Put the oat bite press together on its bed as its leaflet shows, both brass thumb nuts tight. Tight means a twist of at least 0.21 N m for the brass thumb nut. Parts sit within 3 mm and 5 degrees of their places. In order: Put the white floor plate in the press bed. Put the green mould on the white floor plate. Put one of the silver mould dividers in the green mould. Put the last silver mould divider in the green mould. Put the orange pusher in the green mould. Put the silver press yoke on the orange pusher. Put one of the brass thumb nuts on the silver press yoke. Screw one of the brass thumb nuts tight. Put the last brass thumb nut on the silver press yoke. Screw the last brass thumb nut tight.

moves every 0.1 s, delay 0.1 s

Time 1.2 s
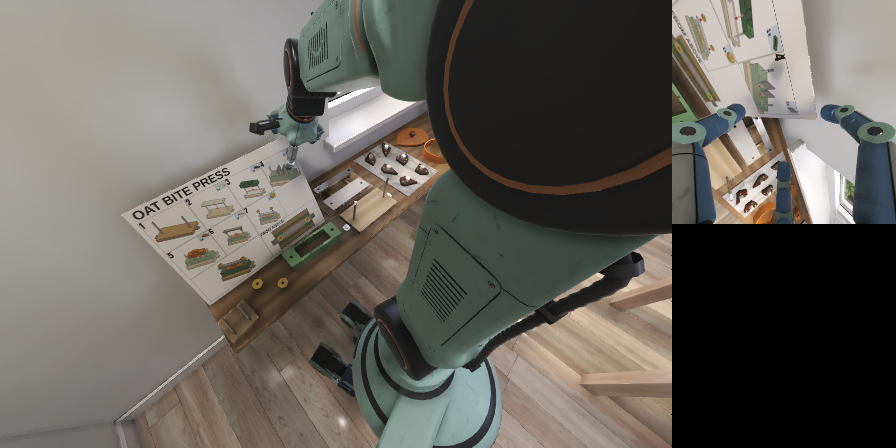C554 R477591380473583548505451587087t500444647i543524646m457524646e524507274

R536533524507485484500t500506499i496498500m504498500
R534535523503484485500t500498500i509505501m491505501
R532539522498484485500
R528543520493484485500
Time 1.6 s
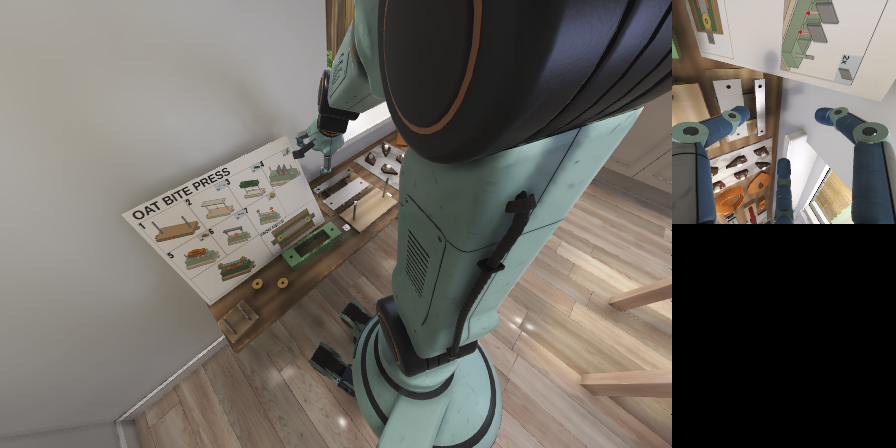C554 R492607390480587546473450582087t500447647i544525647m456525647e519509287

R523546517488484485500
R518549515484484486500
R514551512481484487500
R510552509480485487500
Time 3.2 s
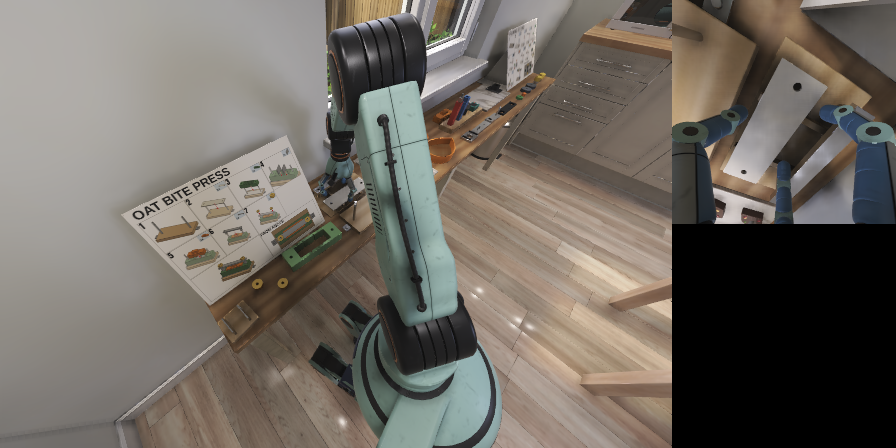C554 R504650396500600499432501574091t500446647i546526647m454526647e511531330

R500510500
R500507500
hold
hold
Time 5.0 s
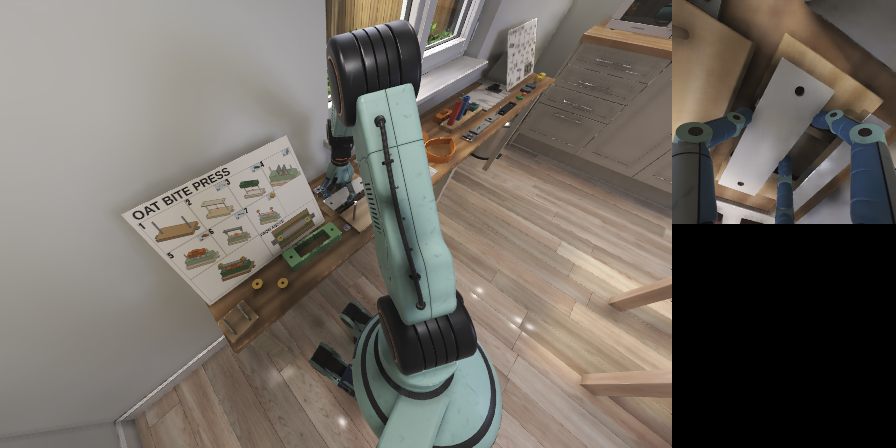C554 R504652396500600499432501574071t500453647i535522646m465522646e511532331

R502466498t500512498i496491499m504491499
R505454495
R511451490
R519455483
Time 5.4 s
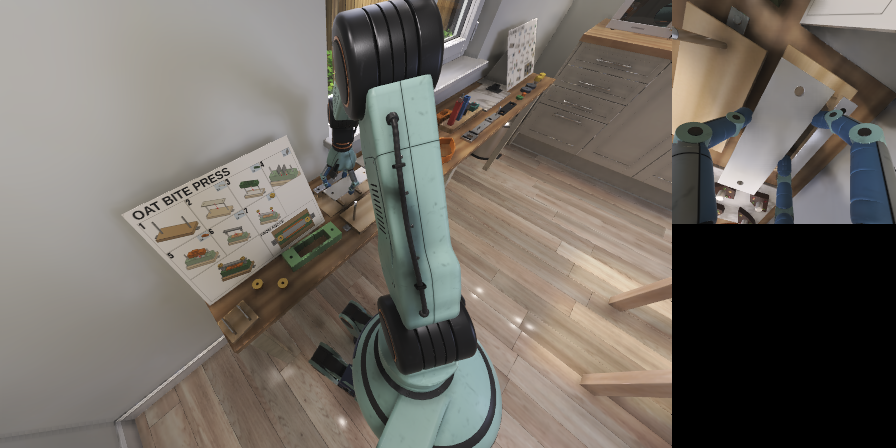C554 R506634394500600500432500574071t500452647i536521646m464521646e514523321

R528467475
R535483468i497491499m503491499
R533497470
R524507477
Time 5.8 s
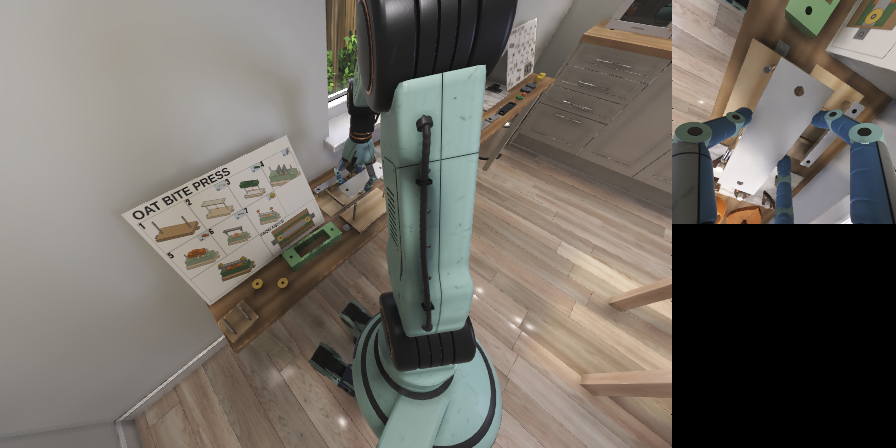C554 R520625381499600500433500574072t500452647i536521646m464521646e519515308

R514510487
R506505495
R501501499
hold
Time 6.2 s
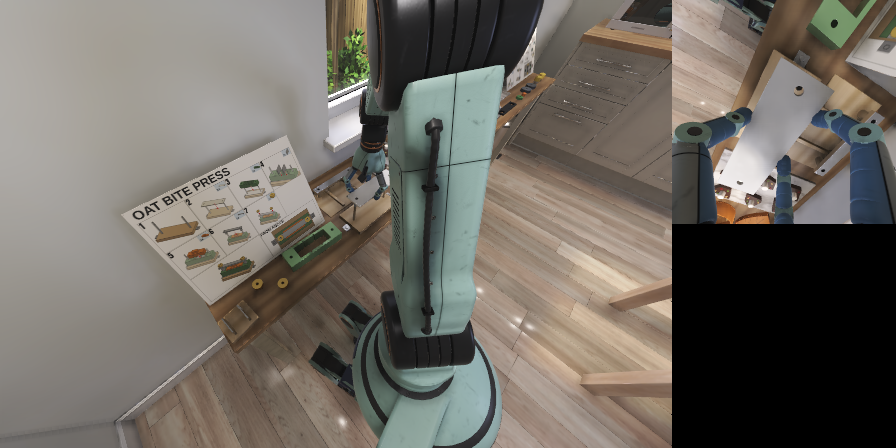C554 R523627378500600499432500574072t500452647i536521646m464521646e519514307

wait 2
R500501500
R499503500500500499500
R498505500
R498506500
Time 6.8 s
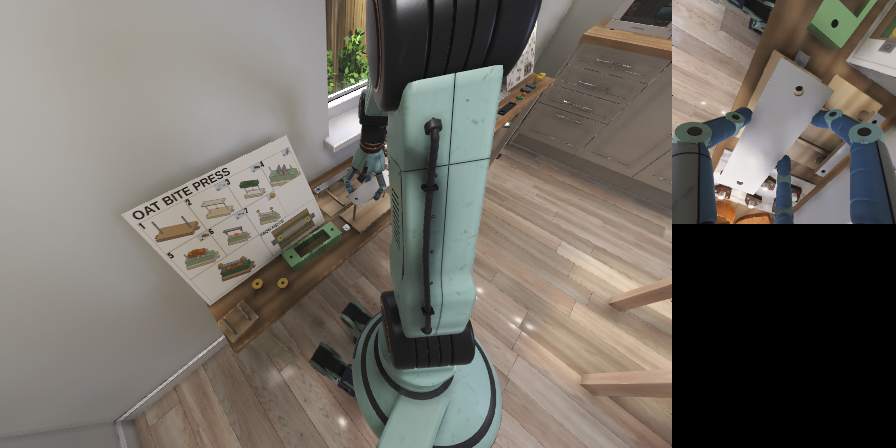C554 R523628378501600499432501574072t500452647i536521646m464521646e519515308

R499505500
R500504501
R500505500
R500505500
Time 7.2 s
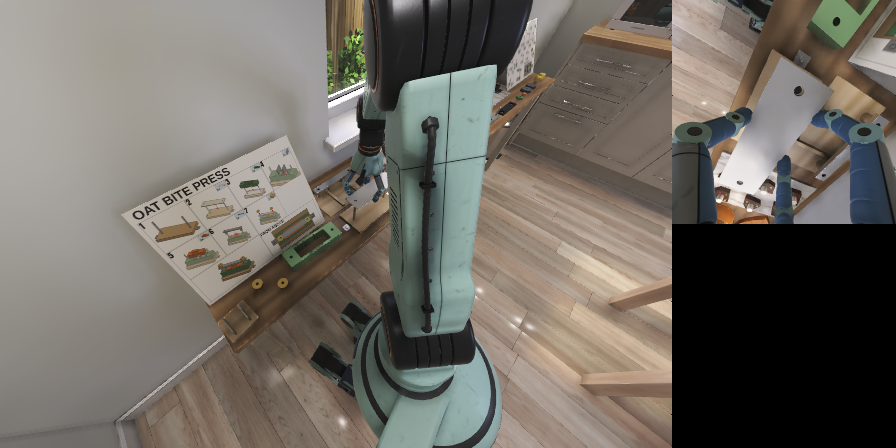C554 R523631378501600499433501574072t500452647i536521646m464521646e519515309

R500505500
R500505500
R500505500
R500505500
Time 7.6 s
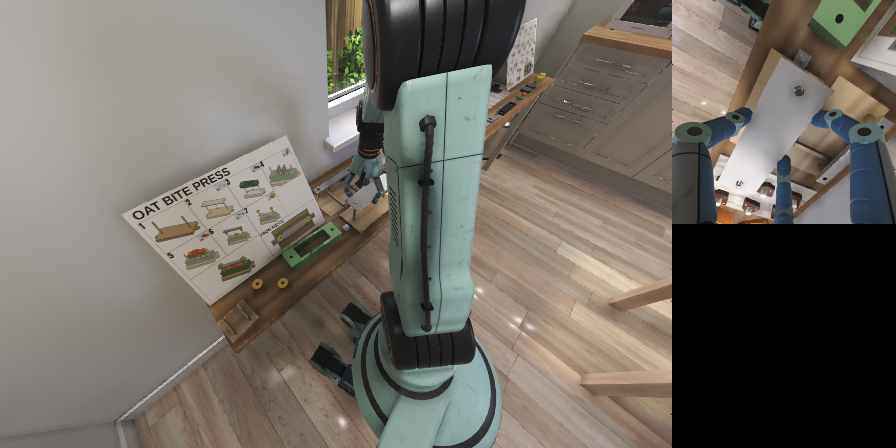C554 R523633378501600499433501574072t500452647i536521646m464521646e519516310

R500505500
R500504500
R500504500
R500503499
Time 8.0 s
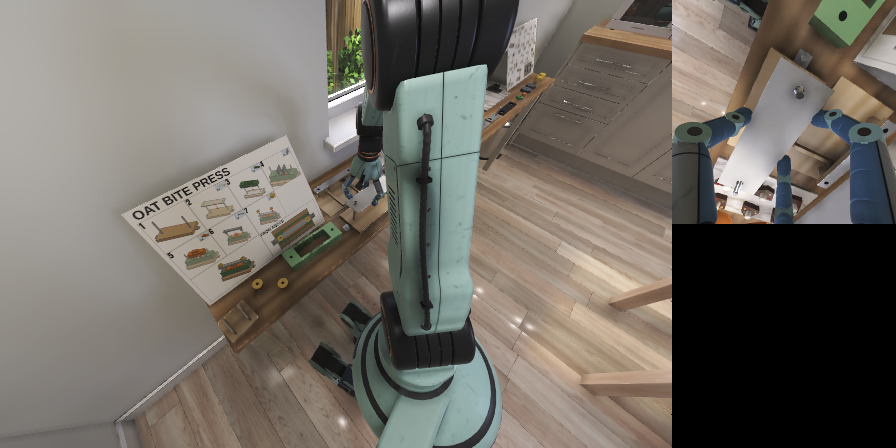C554 R523635378501600499433501574072t500452647i536521646m464521647e519517312

hold
R500501500
hold
hold
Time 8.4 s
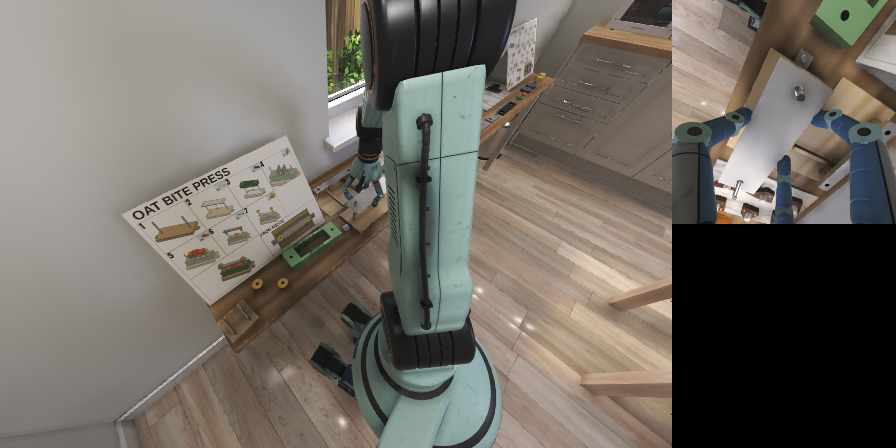C554 R523636378501600499432501574072t500452647i536521646m464521647e519517312

R500505500i491495498m509495498
R500514500
R500521500
R500524500i495493498m505493498
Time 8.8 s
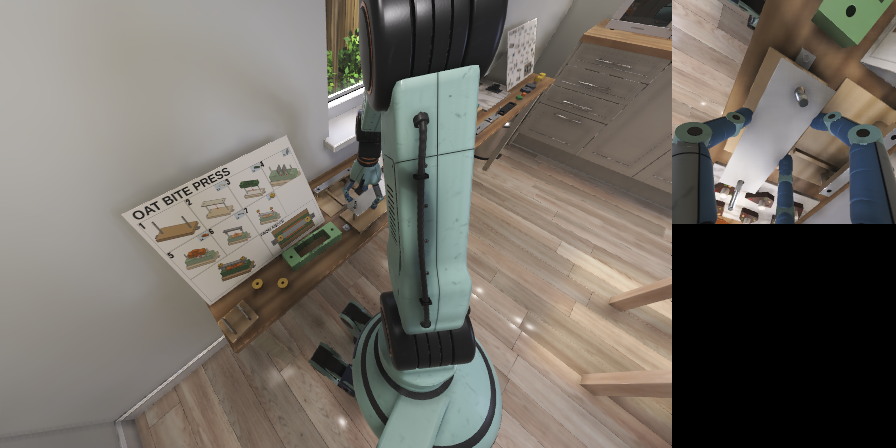C554 R523641378501600499432501574067t500453647i532522646m468522646e518519315

R499521500i497492499m504492499
R499516500
R500512500
R500510500
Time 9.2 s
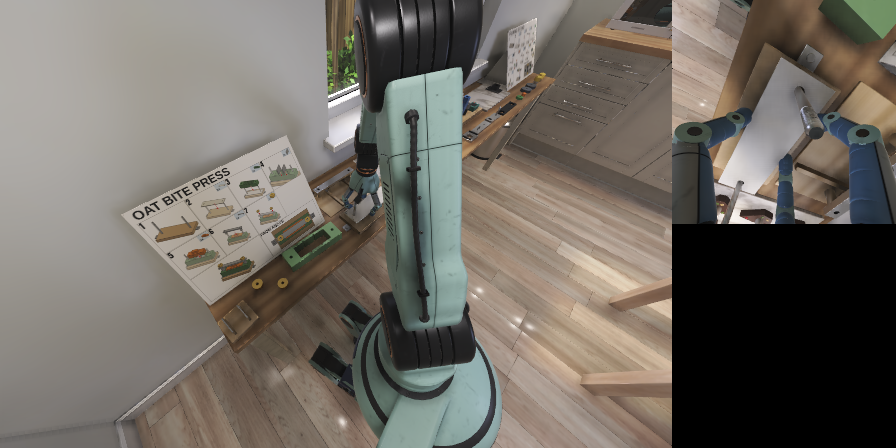C554 R523649378501600499433501574068t500452647i532521646m467522646e518521320

R500506500i498492499m503492499
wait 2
Rt500511499i497495499m504494499
R500499500t500505500i499497500m501496500
R500498500t500499500i501500500m499500500
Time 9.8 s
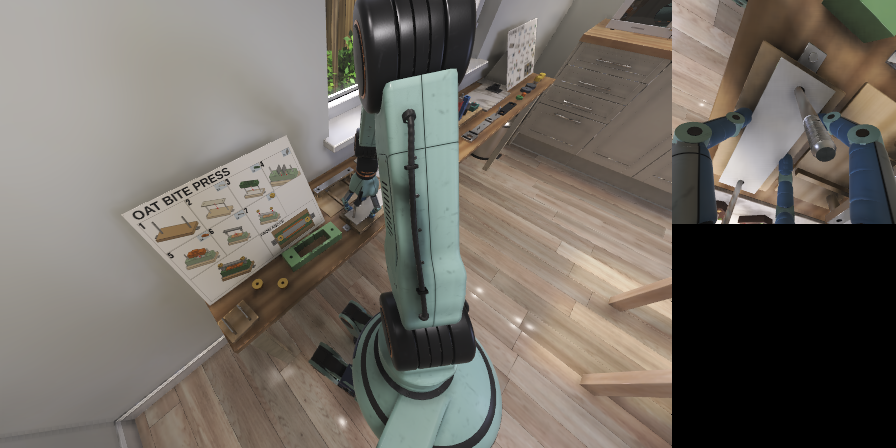C554 R523650378501600499433501574068t500452647i532522646m467522646e518522321

R499497500t500498500i503501500m498501500
R499489499501500500500t500496500i504502500m496502500
R496480496502500500500t500491500i514507500m487506500
R485476486506500501500t500491499i513505500m488505500
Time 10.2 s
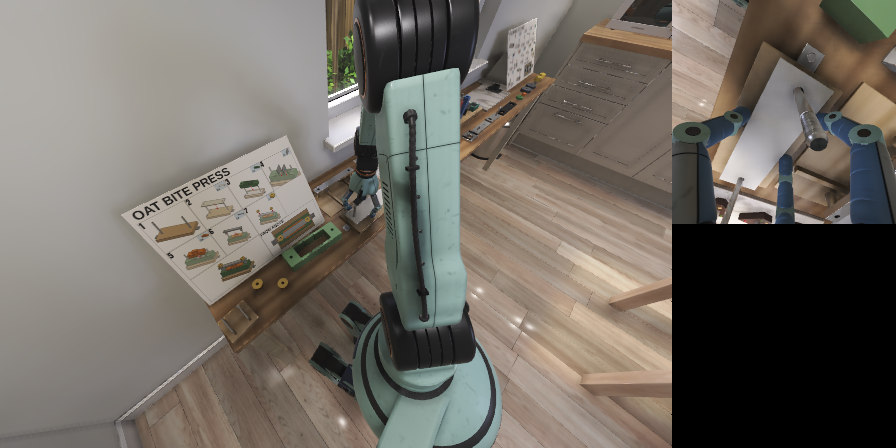C554 R522647377501600500433500574075t500448647i535523646m464523646e518519316

R474478477510501503500t500498500
R467485471511501505500t500503500i504500500m496501500
R464491470511501505500
R464495470507501505500
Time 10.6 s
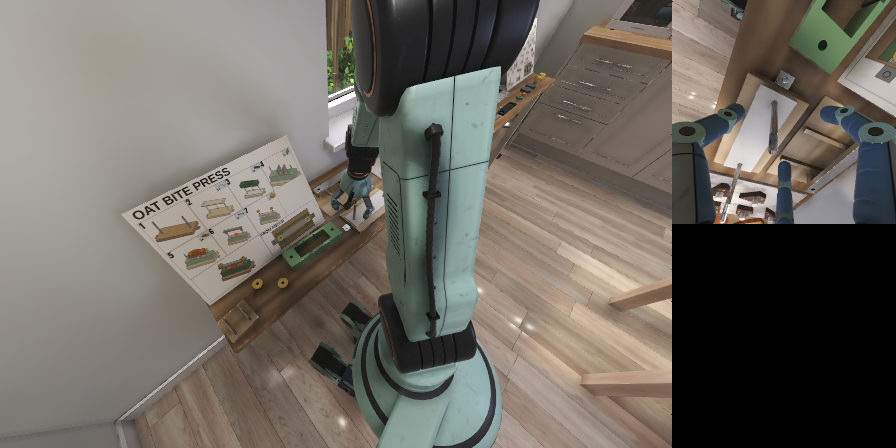C554 R510639368496599515434486574093t500445647i546527646m454527647e517512298

R463497469501501504500
R463499470494501502500
R462500471489501499500
R462501472487501497500
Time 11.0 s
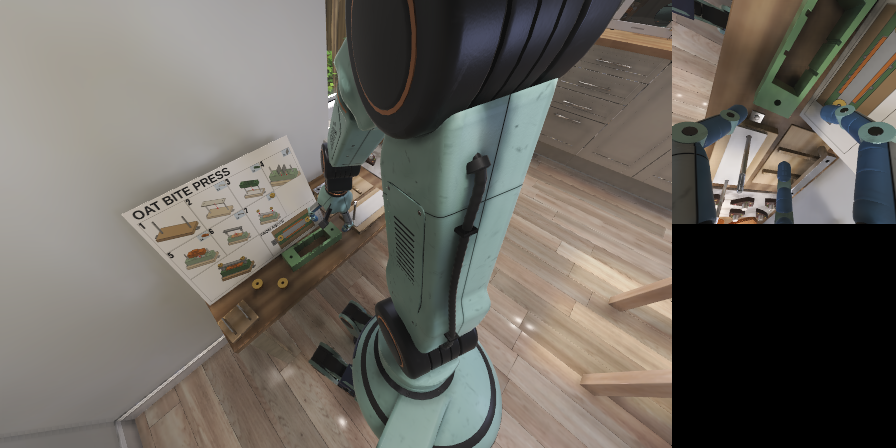C554 R494638354493599514436485575092t500446647i547527646m453527647e516510291

R465503473488501496500
R473507479491501497500
R483510487495501498500
R492507495
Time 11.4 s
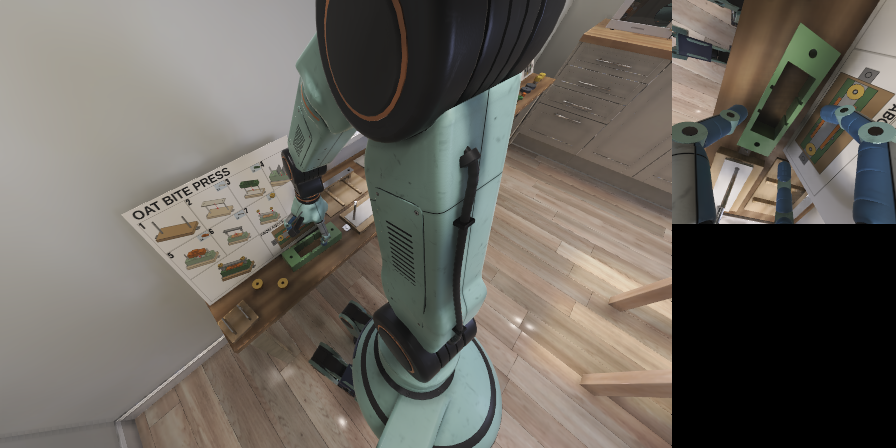C554 R481640344499600501436499577092t500446647i547527646m453527647e511512294

hold
hold
hold
R500500500499500500500
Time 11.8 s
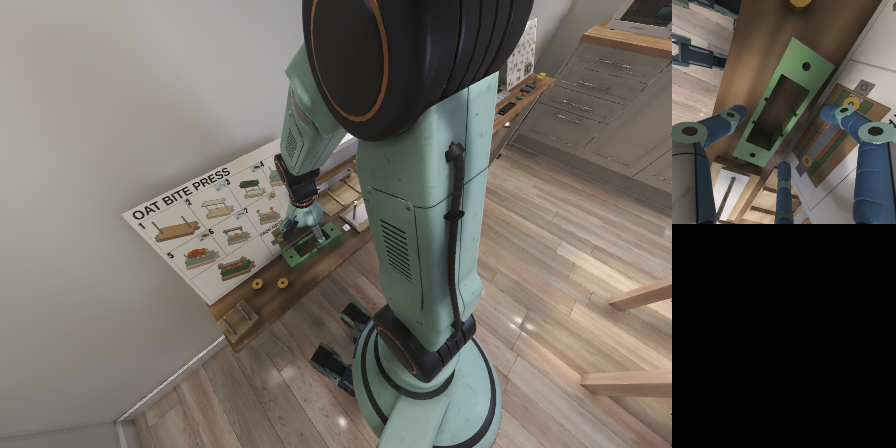C554 R480641343500600500437500577092t500446647i547527646m453527647e511512295

hold
hold
R501507500
R501514500
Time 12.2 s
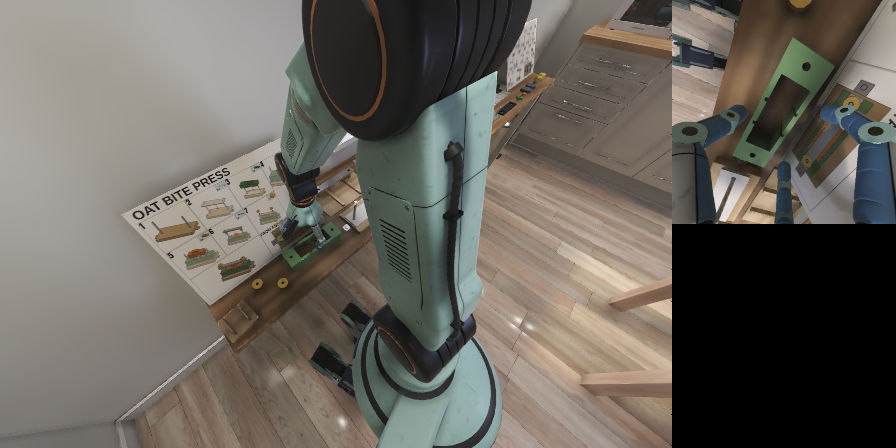C554 R480641343499600499437501577092t500446647i547527646m453527647e510513296

R501516500500500499500
R501515500
R500514500
R500512500
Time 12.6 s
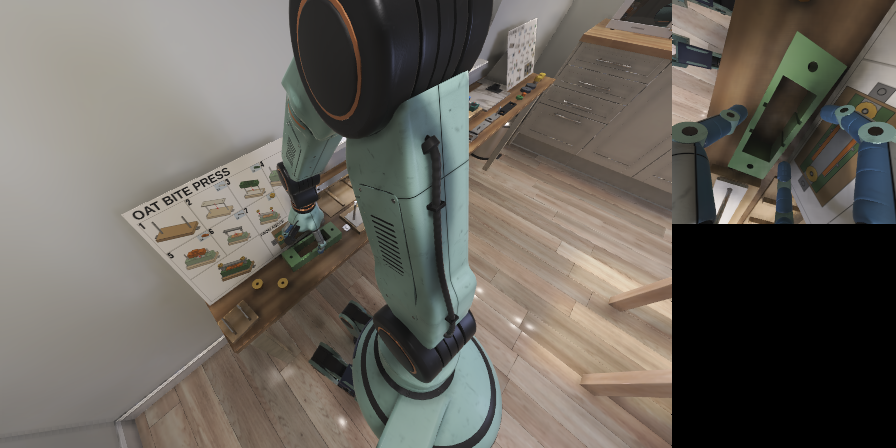C554 R481648343501600499437501577092t500446647i547527646m453527647e507515300

R500507499
R500502500
hold
hold
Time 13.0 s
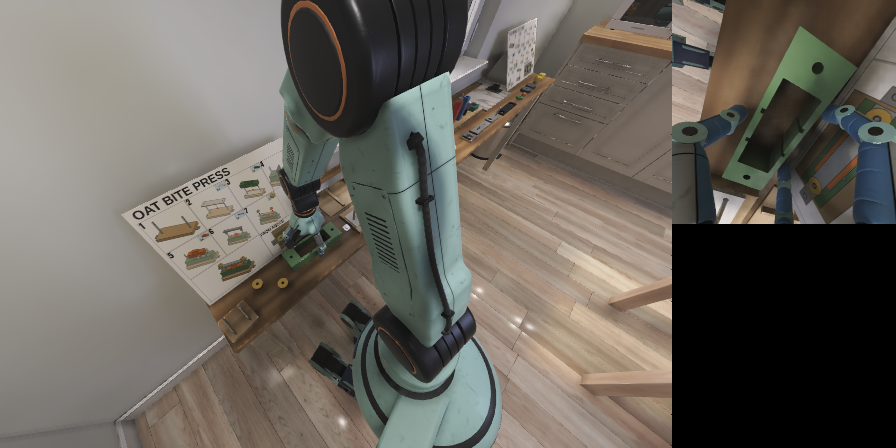C554 R481651343500600499437501577092t500446647i547527646m453527647e506516302

Rt500506500i494497501m505497500
Rt500512500i489494501m510494500
Rt500512500i489494500m510494500
Rt500511500i491494500m510494500
Rt500504499i497496499m504497499
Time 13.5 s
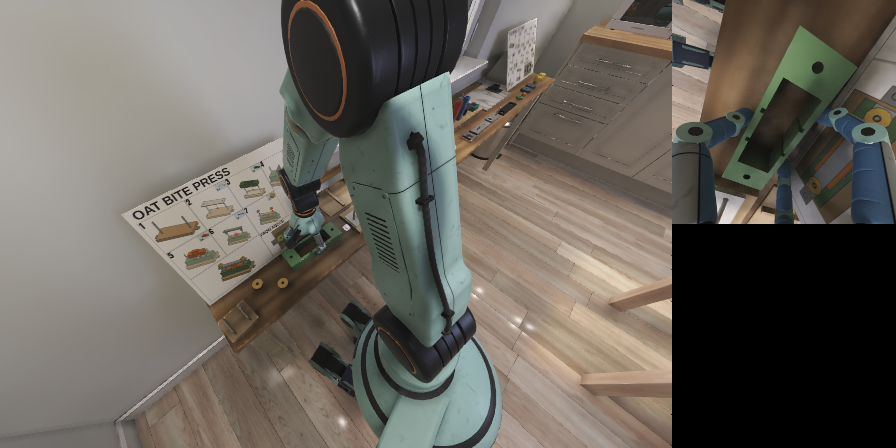C554 R481651343500600499437501577076t500453647i539524647m461524647e506516302

Rt500509498i491492498m509493498
Rt500514497i486489496m513489496
hold
Rt500519496i487488496m512488497
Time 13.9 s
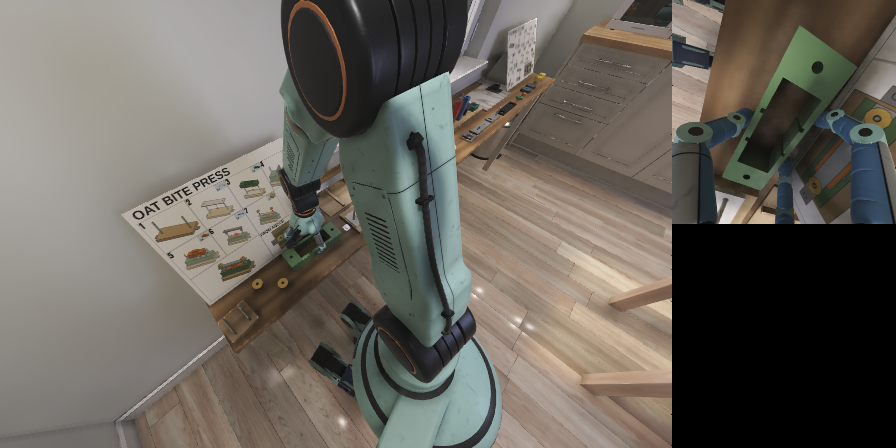C554 R481651343500600499437501577069t500453647i534522646m466523646e506516302

Rt500518497i490488497
Ri491487497m509488498
R500497500
R500487500i492486497m508487497
R501473501
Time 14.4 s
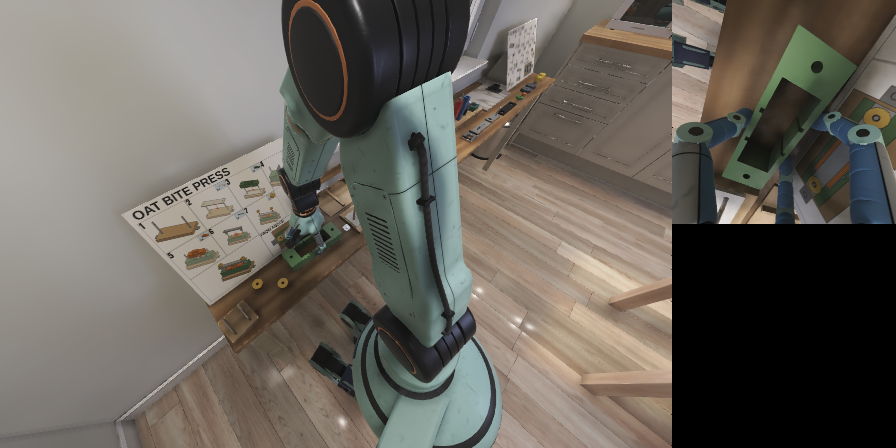C554 R481648343500600499437501577068t500453647i533521646m467522646e507515300

R504459503500499500500i493486497m507486497
R508450506
R515450512500499500500
R523456518500499500500i494486497m506487497
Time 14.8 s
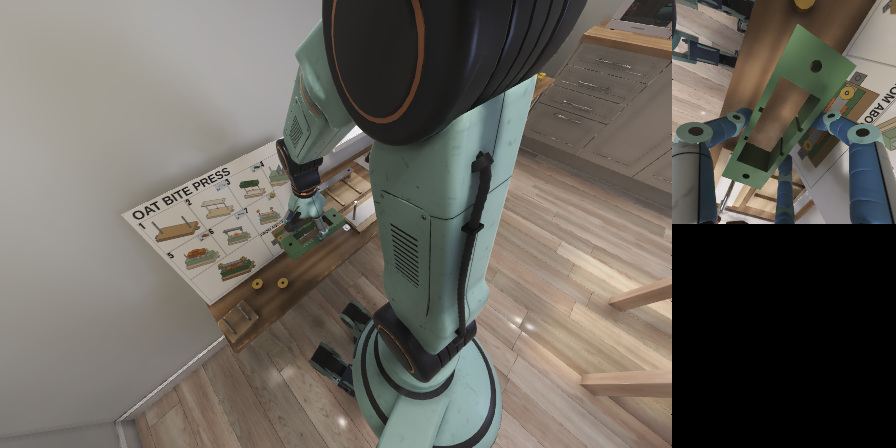C554 R484629346500600499436500577068t500453647i533521646m467521646e516510288

R531467525
R536478530500499499500i495486497m505486497
R540489534500498499500
R542496535
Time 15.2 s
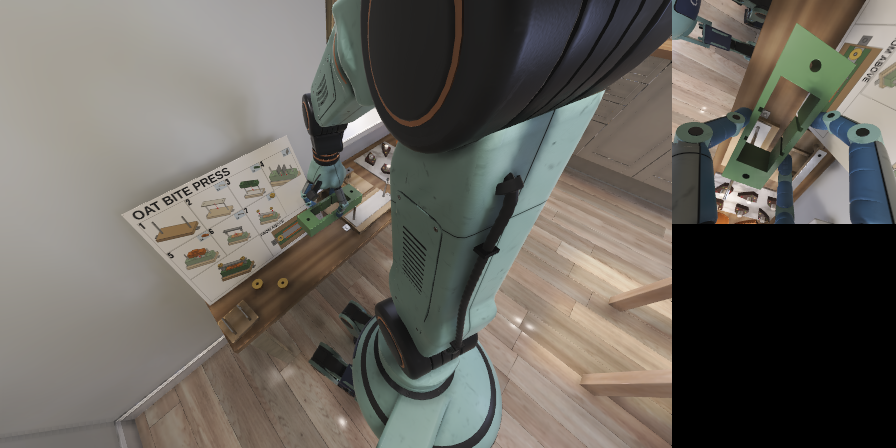C554 R499618358499600499434500575068t500452647i533520646m467521646e518509287

R543500536500499499500m504486497
R543501536
R543502536500499499500
R541504534
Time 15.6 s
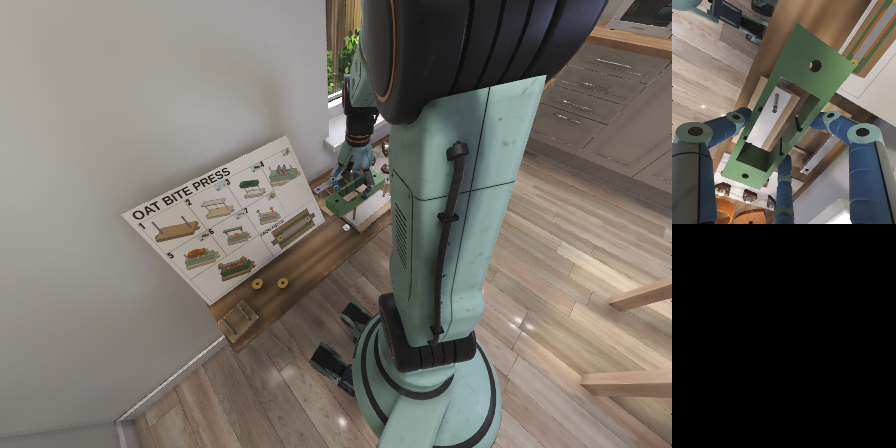C554 R517618373499600498433501574068t500452647i533520646m467520646e519512299

R533507527501499499500
R522509517
R511506509
hold
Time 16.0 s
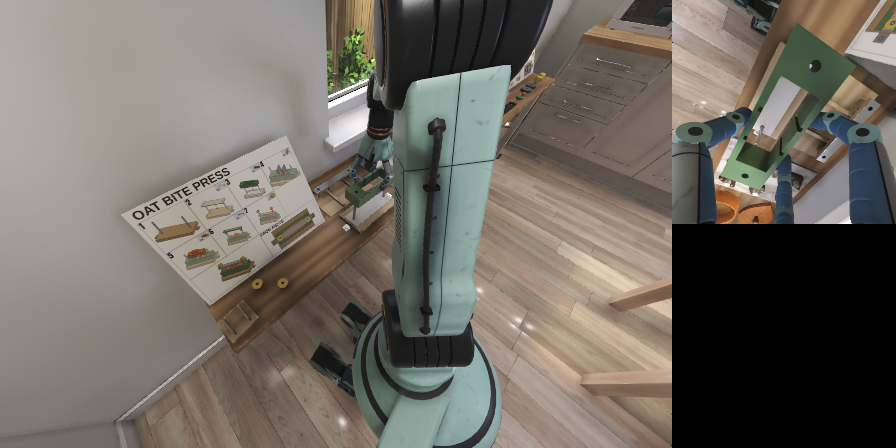C554 R528621382499600499432500574068t500452647i533520646m467520646e521514307

hold
hold
hold
R500501500
R499503500499500499500
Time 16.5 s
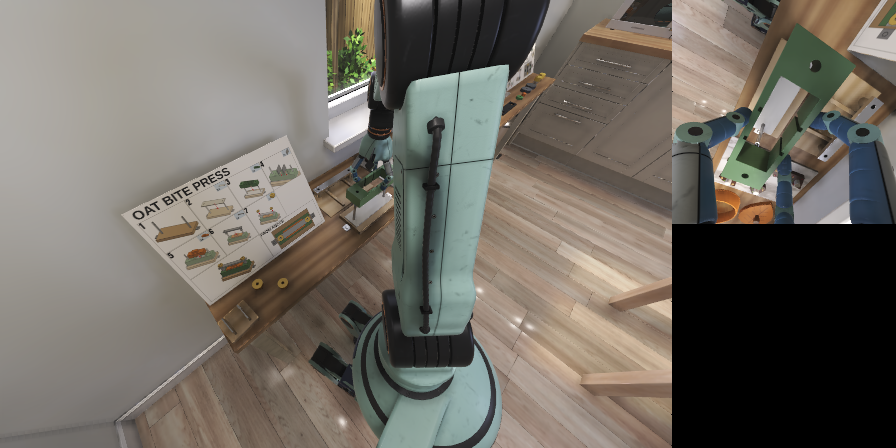C554 R528621382500600499432500574068t500452647i533520646m467520646e521514307

R498505501499500498500
R498505501
R500504500
R501504500
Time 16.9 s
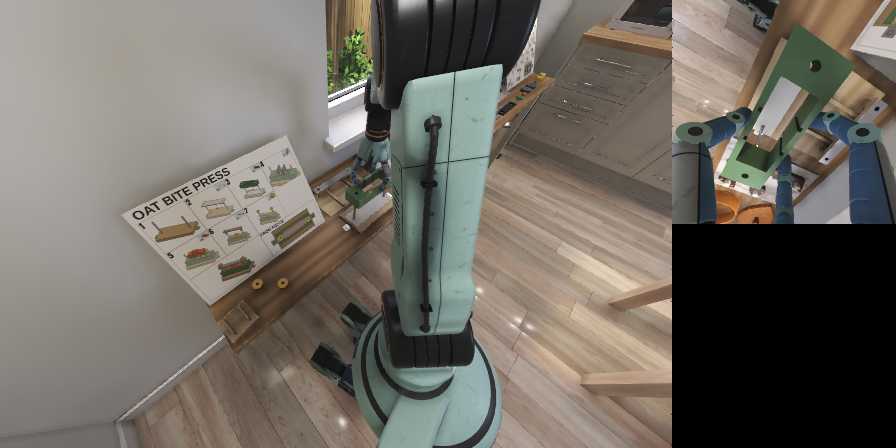C554 R527623382501600498432502574068t500452647i533520646m467520646e520515309

R500504500
R499505500
R500505500
R500504500
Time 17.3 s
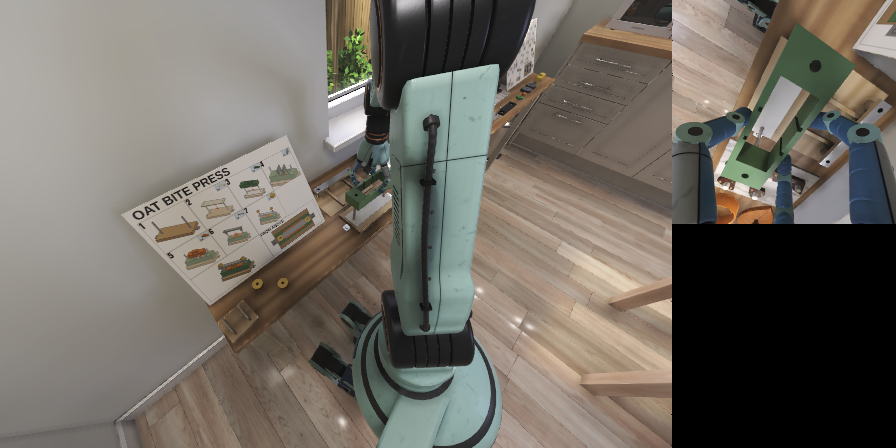C554 R527625382501600498432502574068t500452647i533520646m467520646e520516310

R500504500
R500504500
R500504500
R500504500
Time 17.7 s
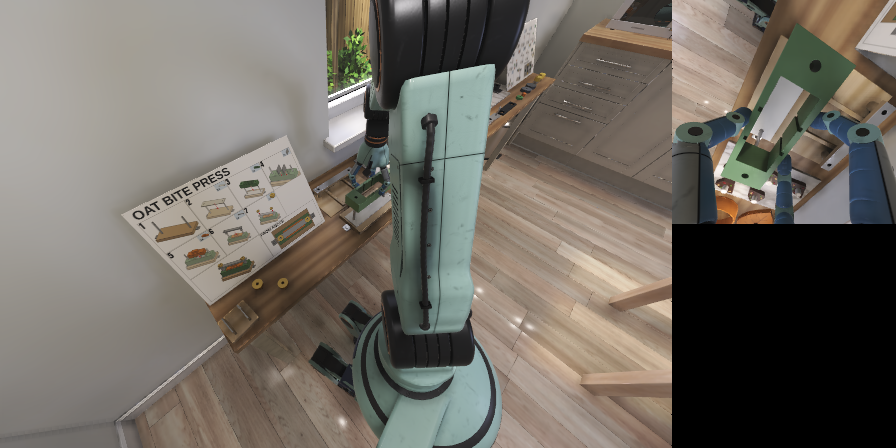C554 R527628382501600498432502574068t500452647i533520646m467520646e520516311

R500504500
R500503500
hold
hold
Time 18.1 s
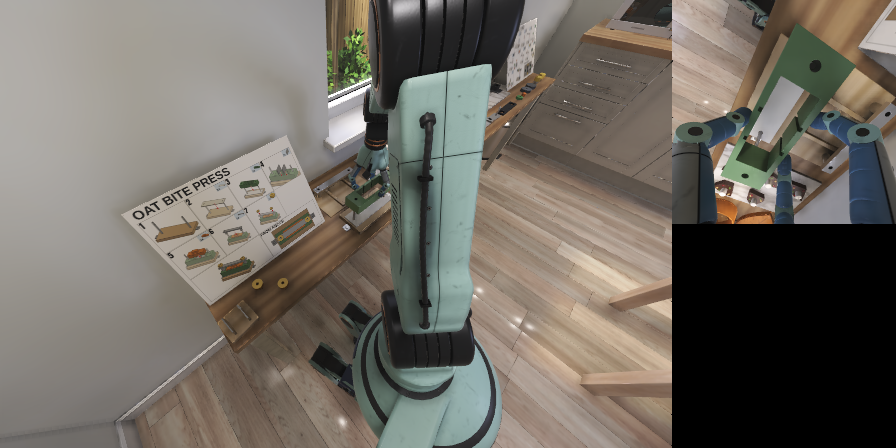C554 R527629382501600498432502574068t500452647i533520646m467520646e520517312

R500508499
R500517499
R499523500
R499524500
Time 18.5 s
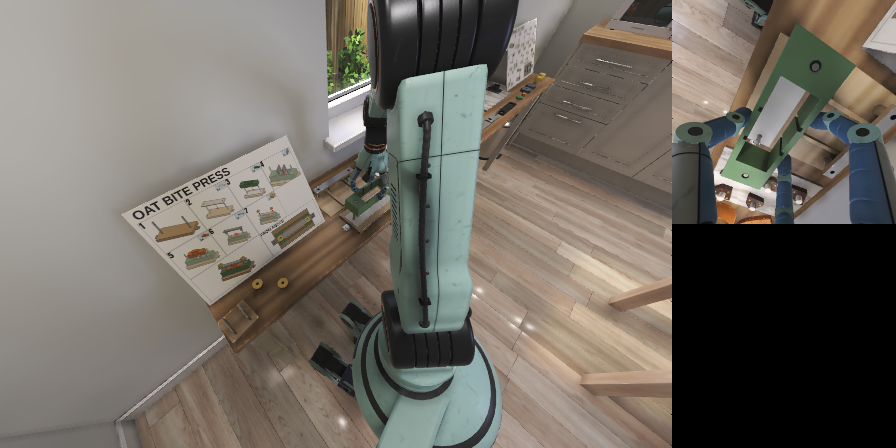C554 R527634382501600498432502574068t500452647i533520646m467520646e520518315

R500521500
R500516499t500520496i496487498m504487498
R500512499
R500508500
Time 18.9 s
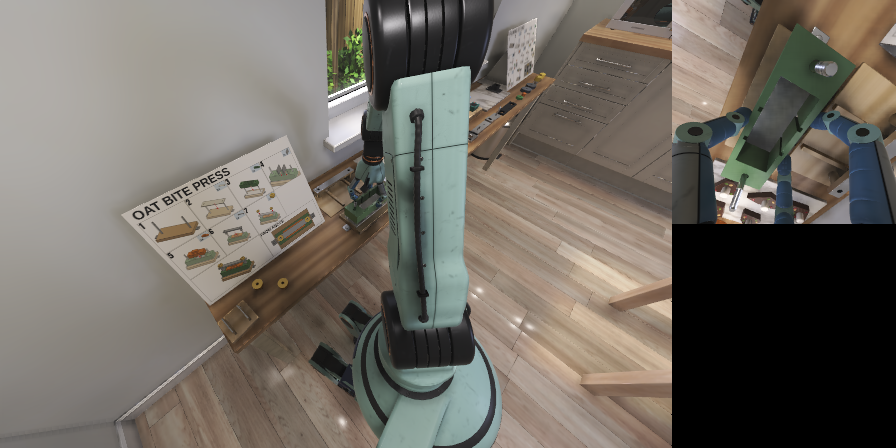C554 R527643382501600498432502574068t500452647i533520646m466520646e520521320

R500504500
hold
hold
Rt500515497i497490498m503491498
Rt500505500i499497500m501497500
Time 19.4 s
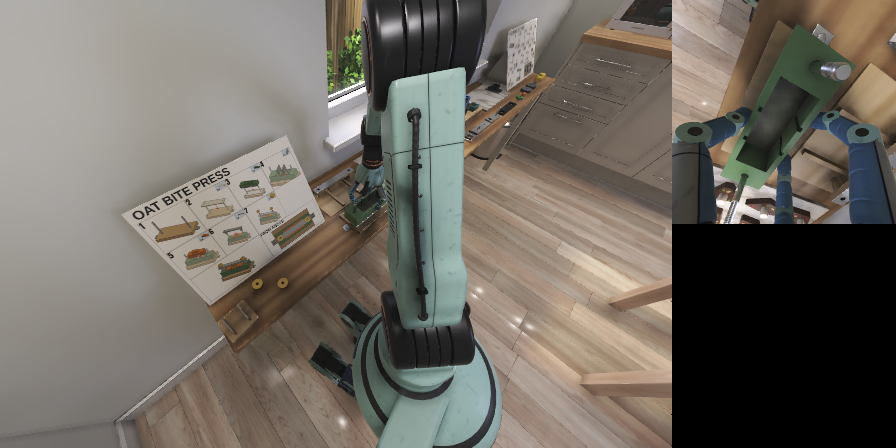C554 R527645382501600498432502574068t500451647i533520646m466520646e520521320

R500498500t500499500i501501500m499501500
R500497500t500497500i503502500m497502500
R500493500t500496500i505502500m495502500
R500489500t500493500i513506500m488506500
R500492499i510505500m490505500
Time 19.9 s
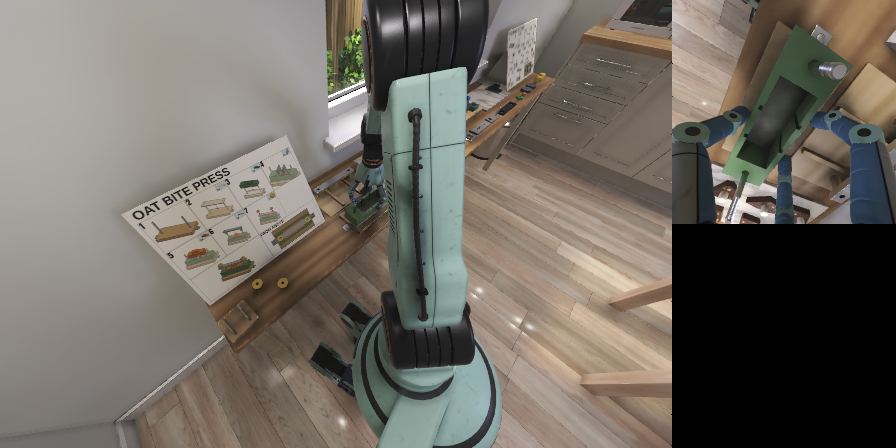C554 R527643382501600498432502574076t500447647i536522646m463522646e520520319

Rt500500499i507503500m493503500
Rt500504499m498501500
hold
R499499499t500506500i495497500m505497500
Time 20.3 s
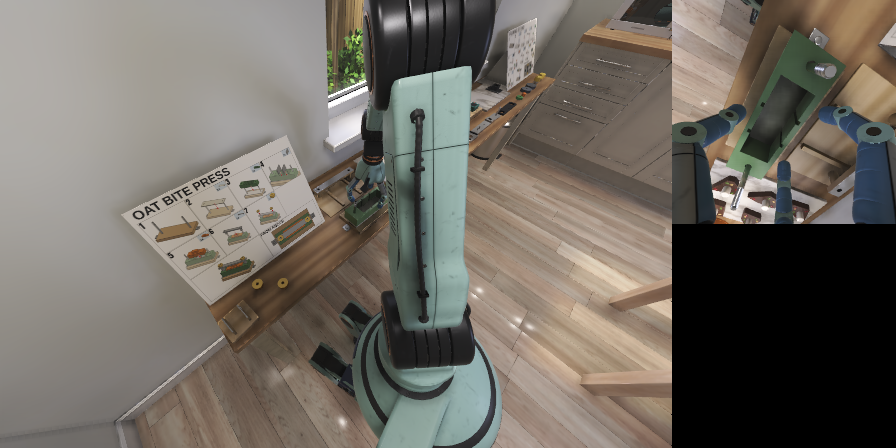C554 R527641382501600498432502574089t500446646i545526646m455526646e520520318

R494494493501497501500t500513500i489494500m511494500
R486489485502493501500
R476489474504489501500t500512500i490494500m510494500
R467492465506485501500t500511500i490494500m510494500
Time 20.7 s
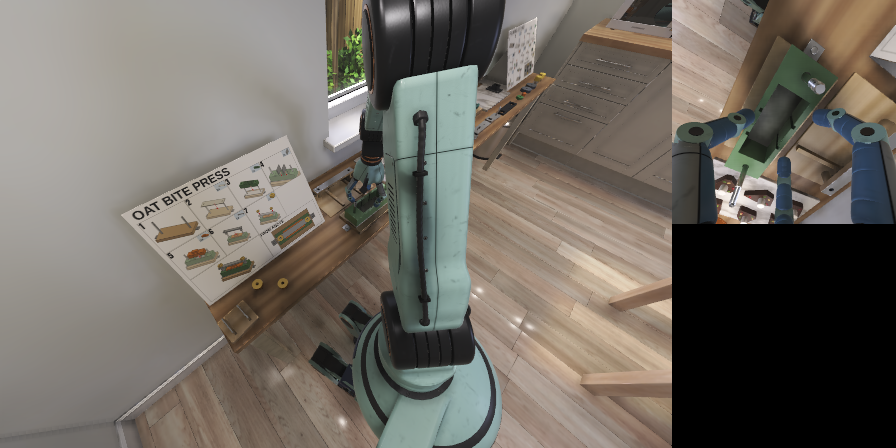C554 R523638377501600501427500569067t500458646i536521646m464521646e518516310

R463494460507482501500t500511500i490494500m510494500
R463496460507480502500t500512500i490494500m510494500
R464497460507480502500t500511500i490494500m510494500
R463498460506479502500t500511500i490494500m510494500
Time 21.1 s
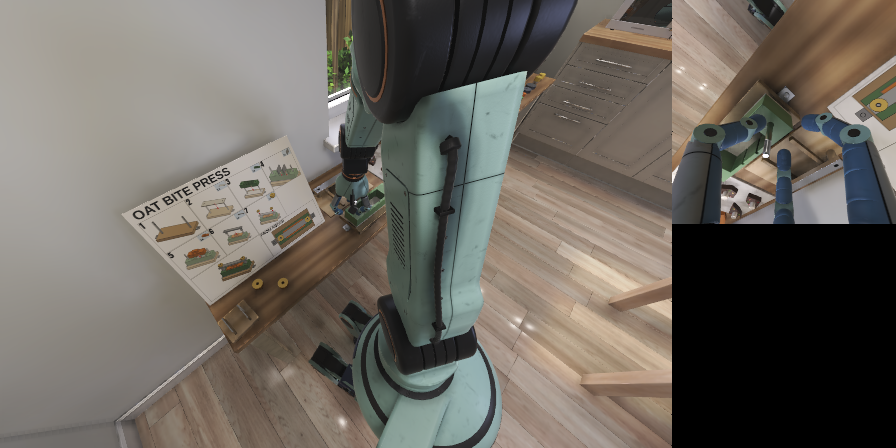C554 R507636361497599512411492546041t500472646i524514646m475515647e517510291

R463498460505478503500t500502499i497498499m504498499
R463499460504477502500t500506497i491495496m509495496
R463499460502477501500t500501500i498499499m502499499
R462499461500477501500t500507498i493496497m507496497
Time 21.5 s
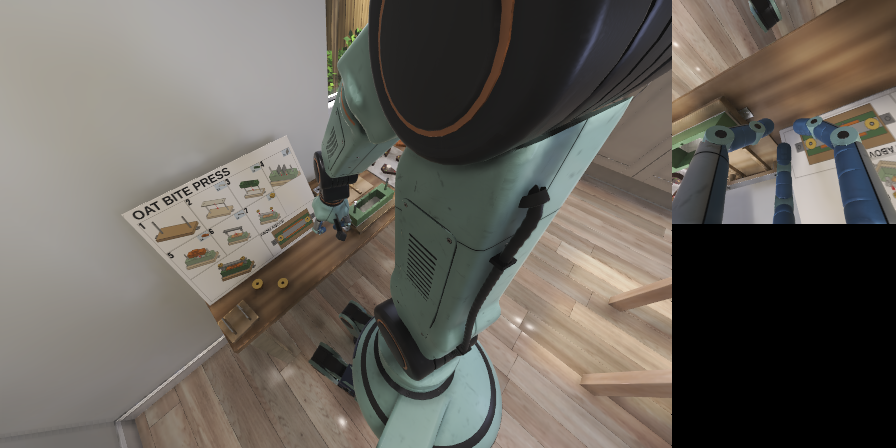C554 R491635343491598518402488513022t500480645i516509645m484509645e521507280

R462499461499476501500t500509497i490494495m511494495
R462500461499476500500t500501501i501501502m499500502
R462500460498477499500t500498501i501501501m499500501
R461500460497477497500t500494503i507504504m493504504
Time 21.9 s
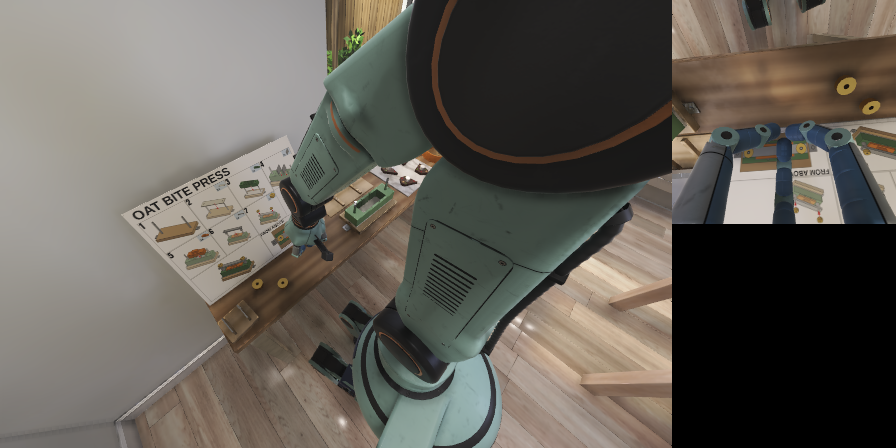C554 R475635326486598514403489478010t500485644i511506643m489506644e524507279

R461500461496478496500t500502500i498499500m502499500
R461501460496478495500t500507497i492495496m508495496
R462502461496479494500t500498501i502501501m498501501
R462504461496480494500t500496502
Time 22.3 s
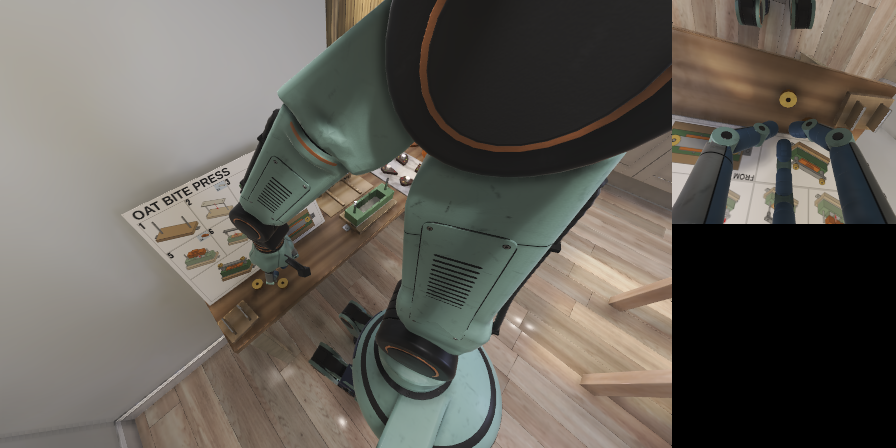C554 R458635309490599505415494448007t500487644i509505643m491505643e517509283

R462506461496482494500
R463507463497483494500t500499501
R472511472498488496500
R482515482498492498500
